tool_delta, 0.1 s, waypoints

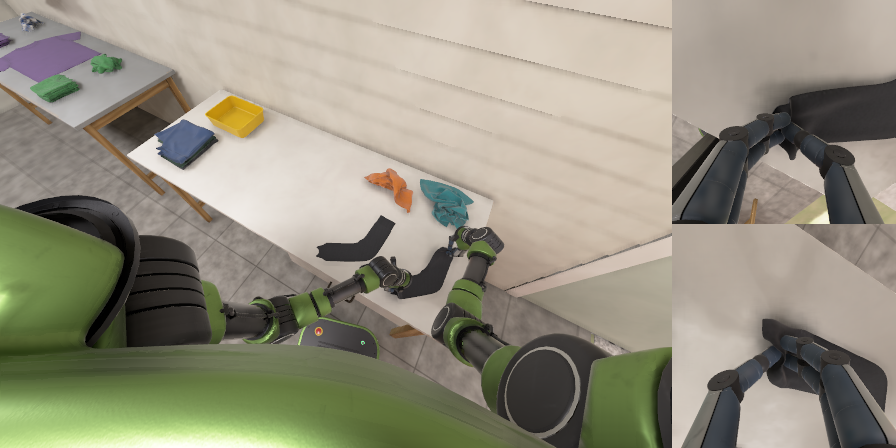R 495 905 362, 0 100 -5, 1 -5 -100, 0, tips 0 -12 147, 12 5 147, -12 5 148. L 227 905 208, 5 100 0, 100 -5 4, 0, tips 0 6 145, 12 -2 146, -12 -6 148. Base. Camera 1745, 0 88 48, 100 0 0

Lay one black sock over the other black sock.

R501506460498501500500t500515494i500489495m500488494 L499504460498500499500t500489495i500506497m500512495 B500500500
